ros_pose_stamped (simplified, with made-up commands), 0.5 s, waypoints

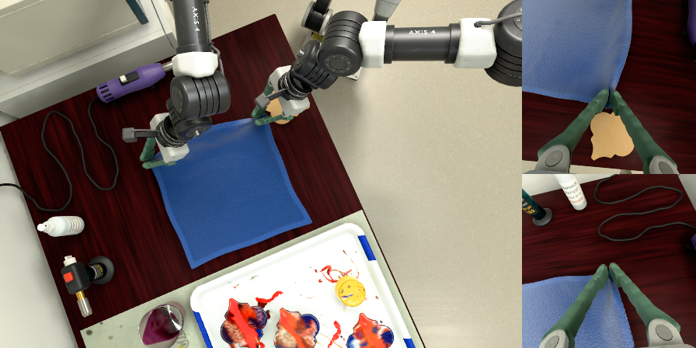R 853 -329 52, 44 -42 -80, -71 -71 -2, 3. L 651 -116 51, 35 -36 -86, -71 -70 0, 3. Camera 866 -14 1000, -9 -5 -99, -37 93 -1
right_pose: {position: {x: 0.8525, y: -0.3285, z: 0.0521}, orientation: {x: 0.874, y: -0.366, z: 0.299, w: 0.113}}
right_gripper: {position: 0.0032}
left_pose: {position: {x: 0.6509, y: -0.1161, z: 0.0515}, orientation: {x: 0.891, y: -0.372, z: 0.241, w: 0.100}}
left_gripper: {position: 0.0032}

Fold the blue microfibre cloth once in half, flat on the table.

right_pose: {position: {x: 0.8481, y: -0.3319, z: 0.1451}, orientation: {x: 0.874, y: -0.364, z: 0.313, w: 0.072}}
right_gripper: {position: 0.0008}
left_pose: {position: {x: 0.6469, y: -0.1197, z: 0.1444}, orientation: {x: 0.891, y: -0.372, z: 0.240, w: 0.099}}
left_gripper: {position: 0.0000}
